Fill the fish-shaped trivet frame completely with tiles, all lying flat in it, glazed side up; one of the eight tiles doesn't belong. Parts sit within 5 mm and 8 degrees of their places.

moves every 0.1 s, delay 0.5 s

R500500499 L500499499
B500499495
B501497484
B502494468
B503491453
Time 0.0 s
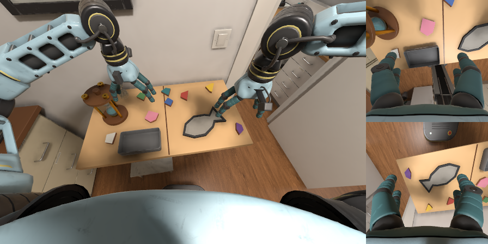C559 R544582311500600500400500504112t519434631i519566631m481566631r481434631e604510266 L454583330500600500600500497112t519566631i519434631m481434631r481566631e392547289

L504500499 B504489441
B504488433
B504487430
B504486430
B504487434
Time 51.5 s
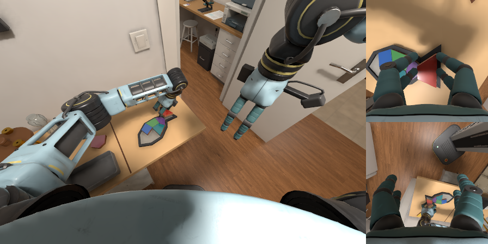C559 R539569297500600500434500425112t519434631i519566631m481566631r481434631e606510261 L472630349461592509556516581033t519525631i519475631m481473631r481527631e429574302

L499505499
L499504499
Lm500519495r500481495
hold
hold
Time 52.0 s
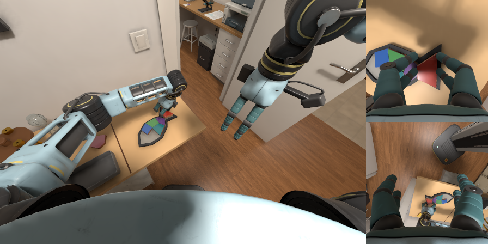C559 R539569297500600500434500425112t519434631i519566631m481566631r481434631e606510261 L472632349462592508555516582033t519525631i519475631m481473631r481527631e429575302

Lm500520494r500480494
hold
L499499499r500479494
L499498499m500521494
L499497499500501500500
L499497500500503500500
L499499499m500522493r500478493
L500501499
Lr500477493
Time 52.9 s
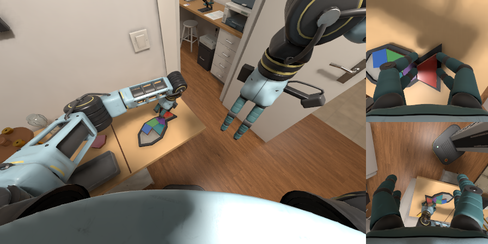C559 R539569297500600500434500425112t519434631i519566631m481566631r481434631e606510262 L471634349462592508555516582033t519525631i519475631m481473631r481527631e429576302

L500501499m500523493
hold
hold
Lm500524492r500476492
hold
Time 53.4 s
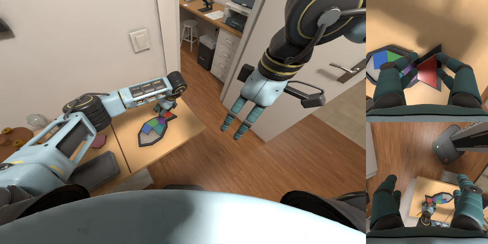C559 R539569297500600500434500425112t519434631i519566631m481566631r481434631e606510261 L471634349462592509557516580033t519525631i519475631m481473631r481527631e429575302

L499500498
Lm500525492r500475492
hold
L499500499
Lm500525491r500474491
Lm500526491
hold
Lt500512500i500488500m500514495r500485495
L499500499m500512495r500487495
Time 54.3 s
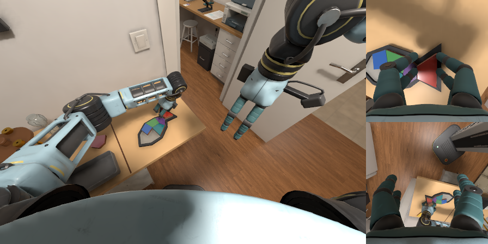C559 R539569297500600500434500425112t519434631i519566631m481566631r481434631e606510261 L471634349462592509558516580033t519525631i519475631m481473631r481527631e429575302

Li500489500m500510496r500489496
Lm500509497r500491496
Lm500507498r500493497
Lm500506498r500494498
Lm500504499r500496499
Lm500502499r500498499
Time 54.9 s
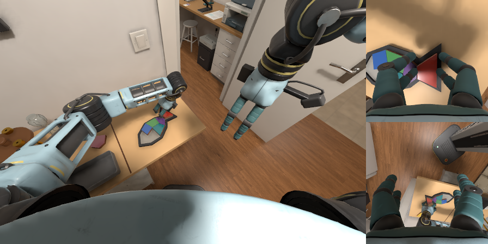C559 R539569297500600500434500425112t519434631i519566631m481566631r481434631e606510261 L471634349462592509557516580048t519533631i519469631m481473631r481527631e429575302

Lm500501500r500499500
Lm500499500r500501500
Lm500498501r500502501
Lm500496501r500503501
Lm500494501r500505501
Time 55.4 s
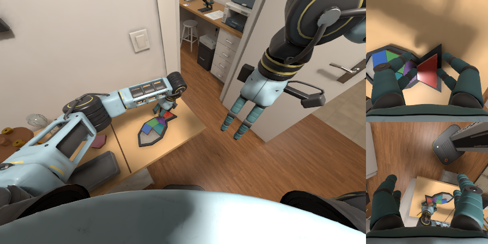C559 R539569297500600500434500425112t519434631i519566631m481566631r481434631e606510261 L471634349462592509558516580057t519537631i519463631m481472630r481528630e429576302

Lm500494501r500506501
Lm500495501r500507501
Lm500497500
Lm500498500r500502500
hold
hold
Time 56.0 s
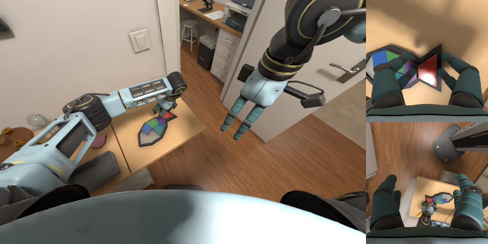C559 R539569297500600500434500425112t519434631i519566631m481566631r481434631e606510261 L471634349462592509558516580057t519537631i519463631m481468631r481531631e429576302

L499492498t500503500i500497500m500496500r500503500
L498483497500499500500
L490476491500496498500t500503500m500497500e484485502
L479474483499493496500e470480500
L464478470497488493500e450483491
L452482460496485491500
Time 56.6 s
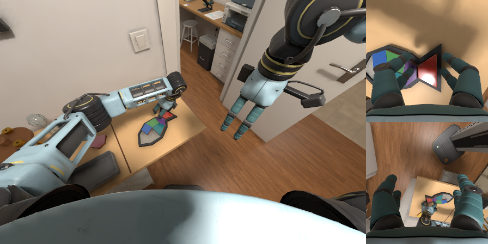C559 R539569297500600500434500425112t519434631i519566631m481566631r481434631e606510261 L471634349462592509558516580057t519537631i519463631m481463631r481537631e429576302

L443488452496482489500
L439492448496480488500
L438496446496479487500
L438498446497479487500
L439499446498479488500
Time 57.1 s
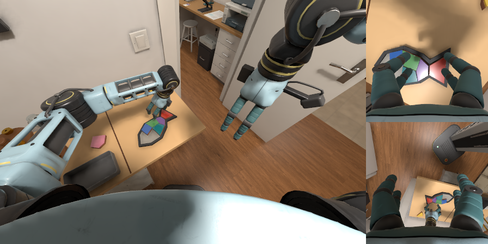C559 R539569297500600499434500425112t519434631i519566631m481566631r481434631e606510261 L466626345465593506553514584063t519540631i519461631m481460631r481539631e420571301

L439500446498479488500
L439500446499479488500
L439499446500480487500
L439499445501480487500
L439499445502480487500
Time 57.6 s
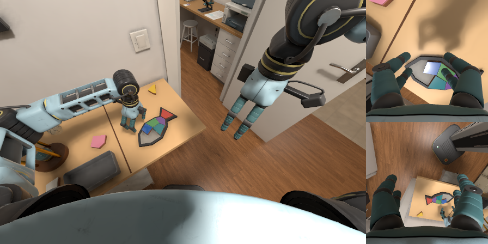C559 R539569297500600499434500425112t519434631i519566631m481566631r481434631e607511261 L441623323484599495529510595063t519540631i519461631m481460631r481540631e391568284

L439499445502479488500
L439498446503479488500e518449419
L439498447504479488500e525460426
L440499447505479489500e529471433
L440501446506480489500e530481441
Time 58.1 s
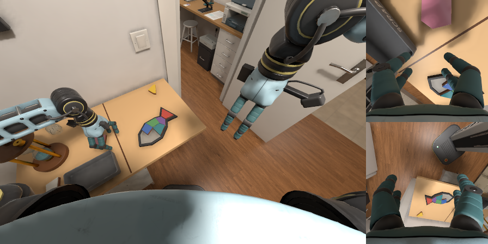C559 R539569297500600499434500425112t519434631i519566631m481566631r481434631e607510262 L419623304502600493505507600063t519540631i519461631m481460631r481540631e372553249

L441503446507480490500e528492451
L445506450507481491500e523501461
L451509455506483492500e517508470
L464512466504488494500
L477514477503492497500
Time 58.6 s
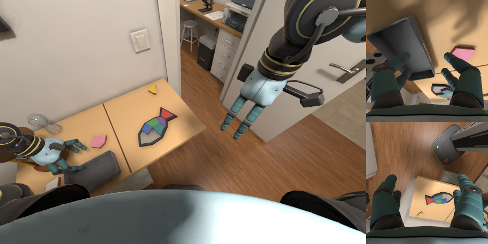C559 R539569298500600499434500425112t519434631i519566631m481566631r481434631e607511262 L394623283521598501477504597063t519540631i519461631m481460631r481540631e377533215

L488511488501496499500
hold
hold
hold
hold
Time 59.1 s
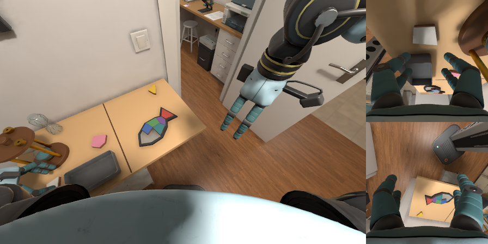C559 R539569298500600500434500425112t519434631i519566631m481566631r481434631e607511263 L371627264532593517452500588063t519540631i519461631m481460631r481540631e386533200

hold
hold
L502499500
hold
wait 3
L502508499
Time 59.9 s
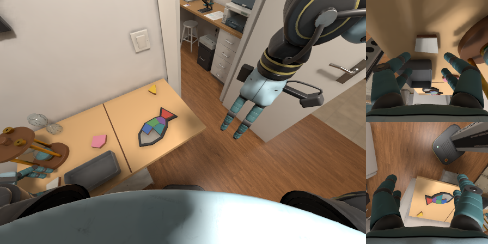C559 R539569298500600500434500425112t519434631i519566631m481566631r481434631e607511262 L369629261532593519450500587063t519540631i519461631m481460631r481540631e386534199

L502516499
L502523500
L501524499
L501518499500500500500
hold
hold
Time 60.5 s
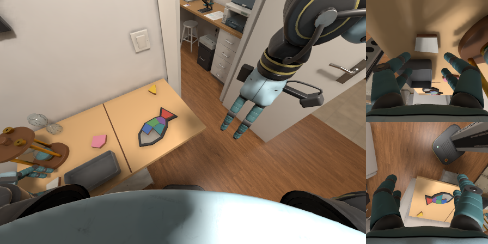C559 R539569298500600500434500425112t519434631i519566631m481566631r481434631e607511262 L369629262532593518450500587063t519540631i519461631m481460631r481540631e386534199

hold
hold
Lt500488500i500511500m500512500r500489500
Lt500496500i500506500m500506500r500494500
Lt500487498i500520497m500520497r500480497
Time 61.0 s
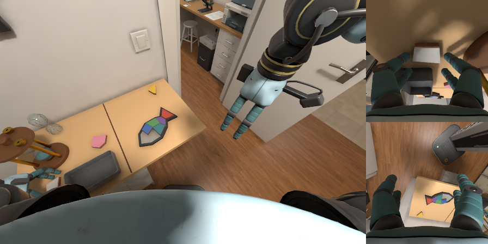C559 R539569298500600500434500425112t519434631i519566631m481566631r481434631e607511262 L370638262533593519450500587063t519540631i519461631m481460631r481540631e384537202

Lt500495500i500505500m500505500r500495500
Lt500493499i500509498m500509498r500491498
Lt500483496i500524493m500518494r500482494
L501495499t500477493i500535487m500528488r500472488
L501486500t500481495i500530491m500520493r500480493
L505476504i500527492m500507498r500493498e507492493
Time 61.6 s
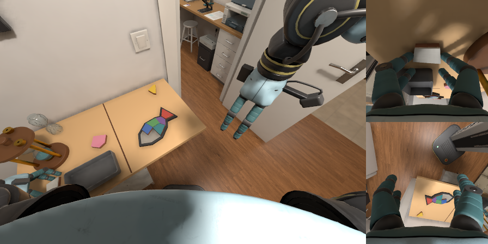C559 R539569298500600500434500425112t519434631i519566631m481566631r481434631e607511262 L370638262532593519450500587051t519534631i519466631m481467631r481533631e383537202

L511466512501499500500t500487498i500521495m500494504r500507504e509489492
L521463526501497500500t500490499i500516497m500490505r500510505e506488497
L532465542502495501500t500492500i500513498m500488505r500512505e501488504
L541472554502494501500t500493499i500510498m500489503r500511503
L546478561503493501500t500495499i500509499m500491502r500509502
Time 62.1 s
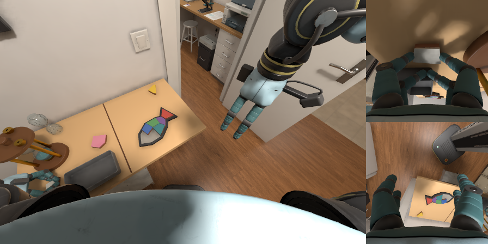C559 R539569298500600500434500425112t519434631i519566631m481566631r481434631e607511262 L370637262532593519450500587045t519530630i519469631m481492624r481508624e384537201

L548484564503493501500i500508499m500493501r500507501
L549488565503493501500t500496499i500507499m500494501r500505501e478505538
L550490565503493501500t500495499i500509498m500499500r500501500
L552491565503492501500t500492499i500514498m500504499r500496499
L554492563504492501500t500489498i500517496m500508498r500492498
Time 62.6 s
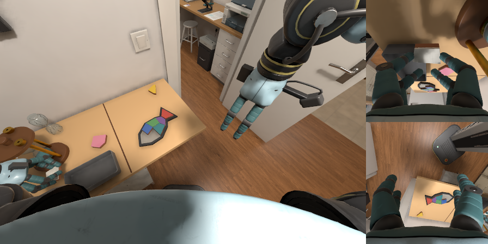C559 R539569298500600500434500425112t519434631i519566631m481566631r481434631e607511263 L378623274530593521446498584047t519531631i519468631m481483629r481518629e385532202

L558493561504492501500i500518496m500508498r500492498
L563495555504492501500t500490498i500516497m500505499r500495499
L568497548504491502500t500491498i500514497m500499500r500501500
L573501537504491502500t500493499i500511498m500496501r500505501
L578504525504492502500t500495500i500509499m500494502r500507502
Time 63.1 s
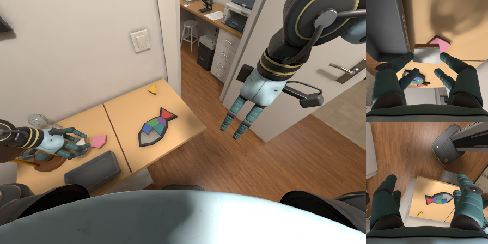C559 R539569298500600500434500425112t519434631i519566631m481566631r481434631e607511262 L395619297526593526439495579047t519531631i519468631m481476630r481524630e377533217

L581508511503492502500i500508499m500494502r500506502
L582511498503493501500e520549562
L578515489503493501500t500494499i500509499m500498500r500501500
L572518485502495501500
L558520486502496501500
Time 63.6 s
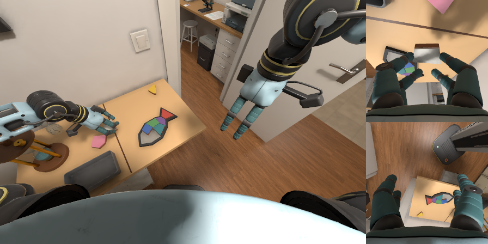C559 R539569298500600500434500425112t519434631i519566631m481566631r481434631e607510262 L423617321520593532430490571047t519531631i519468631m481482629r481518629e371547242

L541521489501497500500i500510499m500501500r500499500
L524517493t500494499i500511498m500502500
Li500512498r500498500
hold
L500501499i500511498r500500499
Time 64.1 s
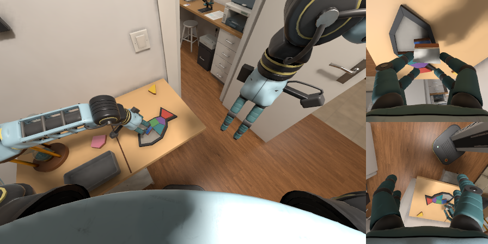C559 R539569297500600500434500425112t519434631i519566631m481566631r481434631e607510262 L454622322514592537424486564047t519531631i519467631m481477630r481523630e379567267

Lt500495499i500510498m500499500r500501500
L500500499i500509498m500498500r500503500
Li500508499m500497501
Li500509498m500499500r500501500
Lt500493499i500512498m500502500r500498500
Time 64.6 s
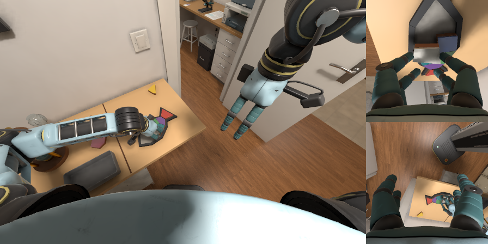C559 R539569297500600500434500425112t519434631i519566631m481566631r481434631e606510262 L465628319513592538422486561047t519531631i519468632m481479630r481521630e386576274

L499500498t500492499i500514498m500504499r500496500
Lr500495499
Li500513498r500497500
Lt500493499i500511498m500499500r500501500
L500499499t500494499i500509498m500497500r500503500
Lt500495499i500508499m500496501r500505501
Lt500496499i500507499m500496501r500505501
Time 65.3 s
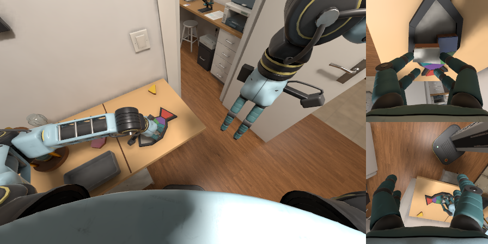C559 R539569297500600500434500425112t519434631i519566631m481566631r481434631e606510262 L465629319513592538422486561047t519531631i519468631m481479630r481521630e386576273

L500501499500501500500t500495499i500509498m500498500r500502500
L499503498500503500500t500493499i500512498m500502500r500498500
L499505498t500491498i500515497m500506498r500494498
L499505498t500490498i500516497m500507498r500493498
L500504498500499500500i500515497
L501504498500497500500t500492499i500514498m500501500r500499500
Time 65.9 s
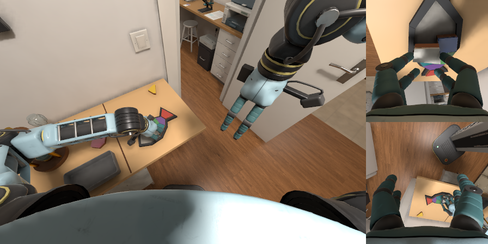C559 R539569297500600500434500425112t519434631i519566631m481566631r481434631e606510262 L465629319513592538422486561047t519531631i519468631m481477630r481523630e386576273

L501504499500496500500t500493499i500512498m500498501r500502501
L501504500t500494499i500510498m500496501r500504501
L500504500t500495499i500509498m500495501r500505501
L500504500501500500500t500495500i500508499m500495501r500505501
L500504501i500509499m500497501r500503501
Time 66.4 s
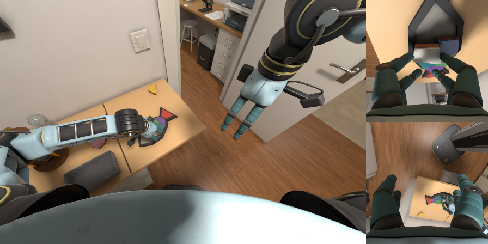C559 R539569297500600500434500425112t519434631i519566631m481566631r481434631e607510262 L465631319514592537424486563046t519530631i519468631m481482629r481518629e385576272

L501503502500501500500t500493499i500513498m500502500r500498500
L501503501t500491498i500515497m500505499r500495499
Li500514497m500504499
Lt500493499i500512498m500501500r500498500
Lt500494499i500511498m500498500r500502500
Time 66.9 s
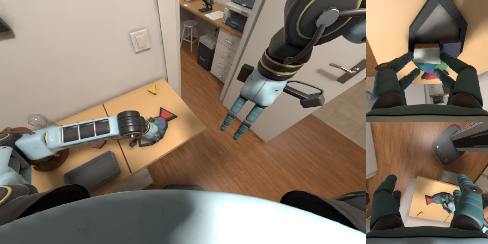C559 R539569297500600500434500425112t519434631i519566631m481566631r481434631e606510262 L465633319513592538422486560047t519531631i519468631m481478630r481522630e386577273

Lt500495500i500509499m500496501r500504501
Lt500496500i500508499m500495501r500505501
hold
Lt500495499m500499500r500502500
Lt500497500i500504500r500499500
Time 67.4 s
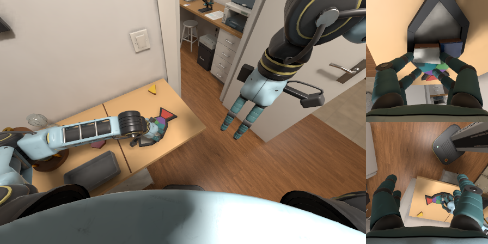C559 R539569297500600500434500425112t519434631i519566631m481566631r481434631e606510262 L465634320513592538422486561047t519531631i519468631m481481629r481519629e386578273

Lt500499500i500499500m500501500
Lt500502500i500498500m500499500r500501500
Lt500505500i500496500m500496500r500504500
Lt500511500i500491500m500486501r500514501
Lt500508500i500490500m500486501r500514501
Lt500503499i500490499
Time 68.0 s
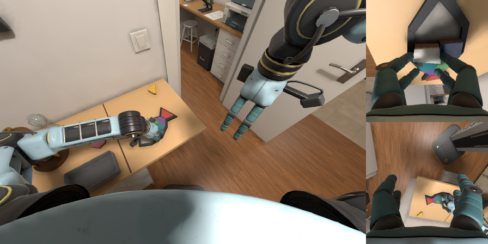C559 R539569297500600500434500425112t519434631i519566631m481566631r481434631e606510262 L465634320513592538422486561047t519531632i519467632m481476630r481524630e386578273

Li500498499m500494500r500506500
Li500503500r500503500
Lr500502500
Lm500499500
Li500502500
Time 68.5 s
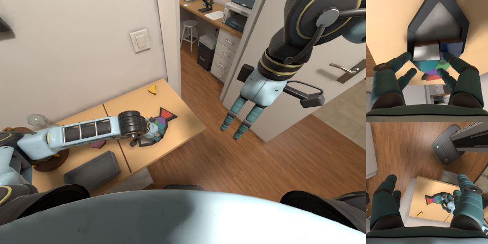C559 R539569297500600500434500425112t519434631i519566631m481566631r481434631e606510262 L465634320513592537422486561063t519540632i519460632m481467631r481532631e386578273

hold
hold
L500492499t500498500i500502500m500503500r500497500
L500484500500501500500t500493500i500509499m500510499r500490499
L499476508498507501500t500497500i500504500m500504500r500496500
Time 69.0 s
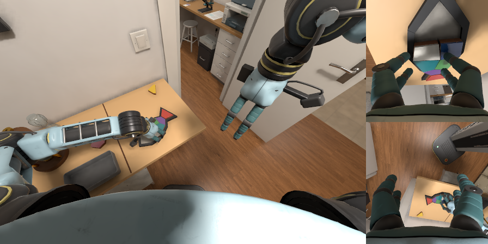C559 R539569297500600500434500425112t519434631i519566631m481566631r481434631e606510262 L465634320513592538422486561062t519539631i519460631m481462631r481539631e386578273

L497474517496515503500t500492500i500512499m500511499r500489499
L495477529493526506500t500502500i500498500m500496500r500504500
L493482537491534508500
L493487543491539510500e517487528
L492491546491541512500e523490532
L493495547493543514500e529490535
L493497547495543515500
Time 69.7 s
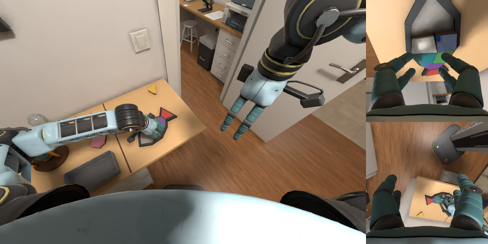C559 R539569297500600500434500425112t519434631i519566631m481566631r481434631e606510262 L465628322514593535426486566051t519534631i519467631m481468631r481532631e386575274

L493498547497544515500
L492498547499543516500
L492499546501544516500
L492499546503544517500
L492500546506544516500
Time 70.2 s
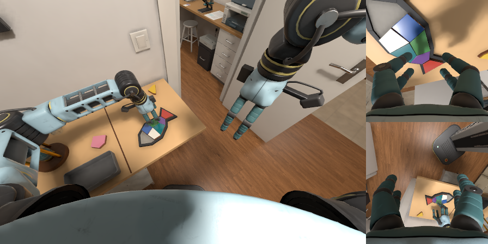C559 R539569297500600500434500425112t519434631i519566631m481566631r481434631e607510262 L462623339513598515472489595056t519536631i519464631m481464631r481536631e393571285

L492500545508543516500
L491500545510543515500
L491499545511543514500
L490500545513544512500
L490500546514544511500
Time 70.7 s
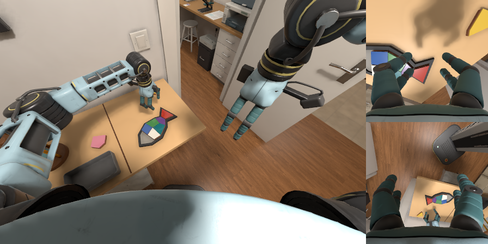C559 R539569297500600500434500425112t519434631i519566631m481566631r481434631e606510261 L458623358499600508535493593056t519536631i519464631m481464631r481537631e407567297

L490502545515544509500
L490503545516543507500
L490506542516540505500
L490509537515536503500
L492512527512527502500
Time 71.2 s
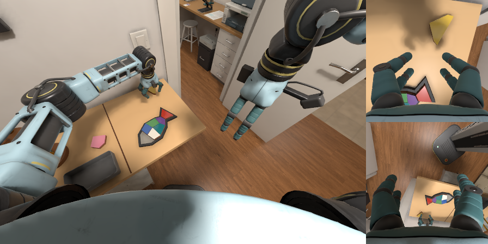C559 R539569297500600500434500425112t519434631i519566631m481566631r481434631e606510261 L455623377489596524583496556056t519536631i519464631m481464631r481537631e416563302

L494514518509519501500
L497512509
hold
hold
hold
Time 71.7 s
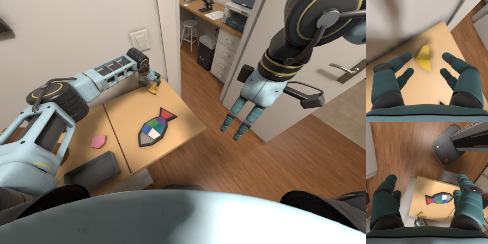C559 R539569297500600500434500425112t519434631i519566631m481566631r481434631e606510261 L452624395500590544600498505056t519536631i519464631m481464631r481537631e418564302

hold
L499508499
L499517500501499500500
L499524500
L500525500
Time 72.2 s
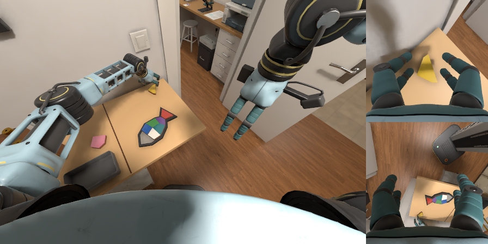C559 R539569297500600500434500425112t519434631i519566631m481566631r481434631e606510261 L451628401509585551599500483056t519536631i519464631m481464631r481537631e419567302

L499518499
hold
hold
hold
hold
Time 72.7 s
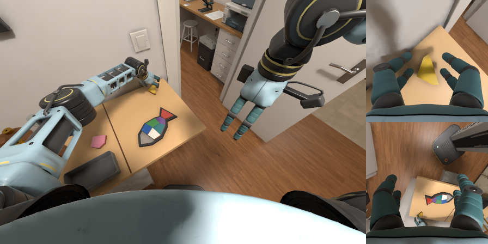C559 R539569297500600500434500425112t519434631i519566631m481566631r481434631e606510261 L451633402509585552599500484056t519536631i519464631m481464631r481537631e421569302

Lt500488500i500512500m500512500r500488500
Lt500496500i500506500m500506500r500494500
Lt500487498i500520496m500520496r500480496
L500499498t500495500i500505500m500505500r500495500
Li500503500m500504500r500500501
Lt500496499i500506499m500509498r500491498
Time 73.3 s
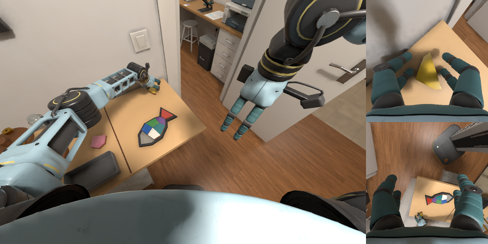C559 R539569297500600500434500425112t519434631i519566631m481566631r481434631e606510261 L450637402509585552599500484056t519536631i519464631m481464631r481537631e423571302

Lt500488496i500520493m500523493r500476493
Lt500484494i500526489m500529489r500470488
L500494498t500491497i500516494m500523492r500476492
L500486498t500510504i500484506m500500501r500499501
L500475493500498500500t500513505i500478508
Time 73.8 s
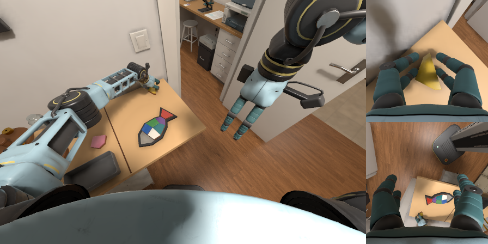C559 R539569297500600499434500425112t519434631i519566631m481566631r481434631e606510261 L450638402509585552599500484031t519525630i519478630m481473630r481527630e423571302

L500466482500496499500m500501501r500498501
L499465464500491498500
L498470444499486497500m500503500r500496499
L498479428499482496500m500504499r500496499
L498487419499480495500r500495498
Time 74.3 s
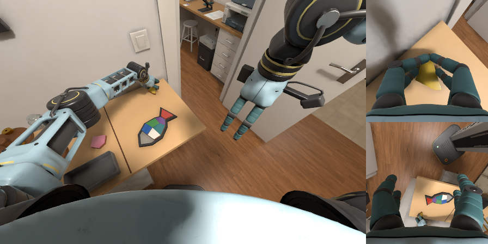C559 R539569297500600499434500425112t519434631i519566631m481566631r481434631e606510261 L450636402509585552599500484002t519514627i519495624m481475631r481526631e422571302

L499494415500479495500m500505499
L499498414500478495500
L499500415500478495500m500505499r500495499
L499501415500478495500m500506499
L499501415500478496500
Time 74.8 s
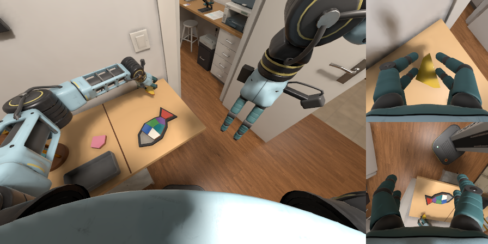C559 R539569297500600499434500425112t519434631i519566631m481566631r481434631e607511261 L450625390505585553600498495032t519524631i519476631m481473632r481526632e404565296

L499503414500478496500
L499505417501478496500m500507498r500494499e489506483
L499508422501480496500
L500511436501483497500m500507498
L500514454500488498500m500507498
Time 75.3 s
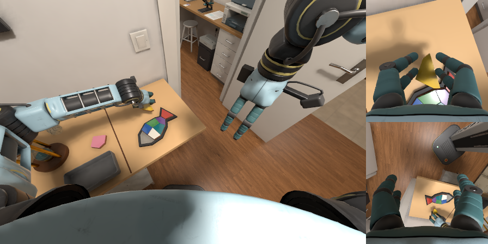C559 R539569297500600499434500425112t519434631i519566631m481566631r481434631e607511262 L449623353494584554596490527032t519524631i519476631m481474632r481526631e389566283

L500514471500492499500r500493498
Lm500507498
Lr500492498
Lm500508498
hold
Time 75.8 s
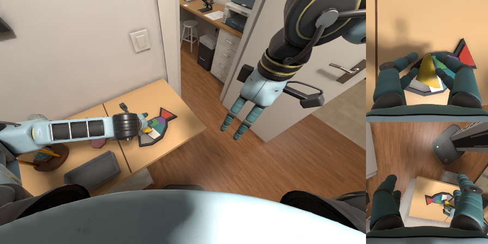C559 R539569297500600499434500425112t519434631i519566631m481566631r481434631e607511262 L448625322484583553584483552032t519524631i519476631m481475631r481526631e384568275

Lr500492498
Lr500491498
L499500500497501497500m500509498
L498501502494502494500
L497503502492503492500
